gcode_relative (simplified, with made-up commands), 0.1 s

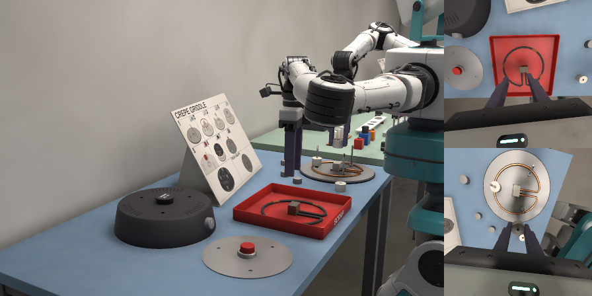R 327 -39 135, 0 1 -100, -98 -19 0, 33. L 292 323 138, 0 0 -100, 25 -97 0, 52. Base. Camera -293 1393 502, 59 -77 -25, -79 -61 0

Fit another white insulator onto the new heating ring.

T1 G91 G1 X-1.7 Y-10.5 Z-5.6 A0.0 B0.0 C0.0 S0.0
